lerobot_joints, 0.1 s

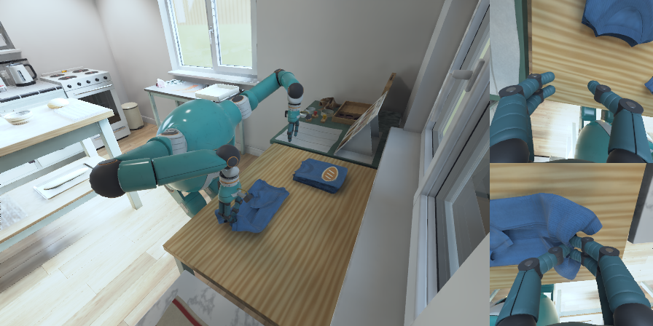R joints 125 96 -85 130 -76 87 -28, 404 -283 107, 1 -6 -100, -2 -100 6, 0, tips 0 -9 144, 12 4 146, -12 3 145. L joints 124 107 -78 135 -69 90 -26, 361 306 137, 0 0 -100, 15 -99 0, 50, tips 0 34 145, 12 -33 147, -12 -33 147. Torso joints 347. Base. Camera 760 -693 687, -48 68 -56, 83 55 -5
{"right_j1.pos": 125.2, "right_j2.pos": 95.9, "right_j3.pos": -85.0, "right_j4.pos": 129.9, "right_j5.pos": -76.1, "right_j6.pos": 87.4, "right_j7.pos": -28.4, "right_grip.pos": 0, "right_thumb_x.pos": 0.0, "right_thumb_y.pos": -9.1, "right_thumb_z.pos": 144.3, "right_index_x.pos": 11.5, "right_index_y.pos": 4.3, "right_index_z.pos": 145.9, "right_middle_x.pos": -11.5, "right_middle_y.pos": 3.5, "right_middle_z.pos": 145.5, "left_j1.pos": 123.7, "left_j2.pos": 107.1, "left_j3.pos": -77.6, "left_j4.pos": 134.7, "left_j5.pos": -68.6, "left_j6.pos": 90.1, "left_j7.pos": -25.7, "left_grip.pos": 39, "left_thumb_x.pos": 0.0, "left_thumb_y.pos": 34.0, "left_thumb_z.pos": 145.3, "left_index_x.pos": 11.5, "left_index_y.pos": -32.9, "left_index_z.pos": 146.7, "left_middle_x.pos": -11.5, "left_middle_y.pos": -32.8, "left_middle_z.pos": 146.5, "t1.pos": 347.3, "forward.pos": 0.0, "left.pos": 0.0, "turn_left.pos": 0.0}

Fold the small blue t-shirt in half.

{"right_j1.pos": 127.9, "right_j2.pos": 91.0, "right_j3.pos": -83.4, "right_j4.pos": 129.2, "right_j5.pos": -74.3, "right_j6.pos": 92.1, "right_j7.pos": -23.5, "right_grip.pos": 0, "right_thumb_x.pos": 0.0, "right_thumb_y.pos": 20.3, "right_thumb_z.pos": 124.7, "right_index_x.pos": 11.5, "right_index_y.pos": -19.9, "right_index_z.pos": 131.2, "right_middle_x.pos": -11.5, "right_middle_y.pos": -20.5, "right_middle_z.pos": 130.9, "left_j1.pos": 123.6, "left_j2.pos": 107.2, "left_j3.pos": -77.6, "left_j4.pos": 134.7, "left_j5.pos": -68.6, "left_j6.pos": 90.1, "left_j7.pos": -25.7, "left_grip.pos": 40, "left_thumb_x.pos": 0.0, "left_thumb_y.pos": 34.2, "left_thumb_z.pos": 145.3, "left_index_x.pos": 11.5, "left_index_y.pos": -32.5, "left_index_z.pos": 146.7, "left_middle_x.pos": -11.5, "left_middle_y.pos": -33.5, "left_middle_z.pos": 146.5, "t1.pos": 347.3, "forward.pos": 0.0, "left.pos": 0.0, "turn_left.pos": 0.0}
